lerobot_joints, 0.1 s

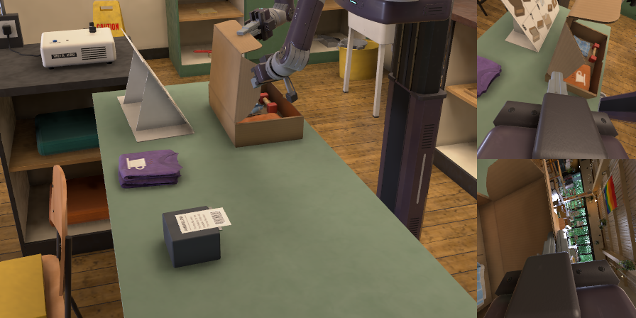R joints -12 32 73 76 -25 -83 -85, 490 1 308, 79 60 -14, 17 1 98, 7. L joints 30 73 5 78 -117 -64 27, 509 245 236, 23 -79 -57, -96 -29 1, 0. Torso joints 947. Base. Camera 910 1769 815, -20 -86 -47, -97 23 -1
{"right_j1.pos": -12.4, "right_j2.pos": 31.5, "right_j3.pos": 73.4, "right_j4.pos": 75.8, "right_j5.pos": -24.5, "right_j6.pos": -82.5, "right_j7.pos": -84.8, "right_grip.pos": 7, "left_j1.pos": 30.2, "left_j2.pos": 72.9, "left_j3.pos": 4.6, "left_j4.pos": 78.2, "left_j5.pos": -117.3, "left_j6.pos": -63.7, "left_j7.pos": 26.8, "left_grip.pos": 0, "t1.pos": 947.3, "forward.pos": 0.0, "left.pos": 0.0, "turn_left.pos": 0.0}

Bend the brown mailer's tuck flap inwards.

{"right_j1.pos": -12.5, "right_j2.pos": 39.4, "right_j3.pos": 74.8, "right_j4.pos": 67.6, "right_j5.pos": -24.7, "right_j6.pos": -90.6, "right_j7.pos": -89.9, "right_grip.pos": 4, "left_j1.pos": 30.2, "left_j2.pos": 73.0, "left_j3.pos": 4.6, "left_j4.pos": 78.0, "left_j5.pos": -117.4, "left_j6.pos": -63.7, "left_j7.pos": 26.9, "left_grip.pos": 0, "t1.pos": 947.2, "forward.pos": 0.0, "left.pos": 0.0, "turn_left.pos": 0.0}
